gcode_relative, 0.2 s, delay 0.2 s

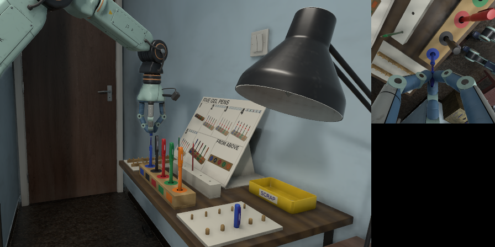R 504 105 166, 0 2 -100, -100 6 0, 4, tips 0 -11 146, 8 4 146, -9 4 146. Base. Camera 31 -698 309, 60 79 -13, 79 -61 2

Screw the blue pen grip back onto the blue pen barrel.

G91 G1 X0.2 Y-0.2 Z-5.4 A0.0 B0.0 C0.0 S0.0
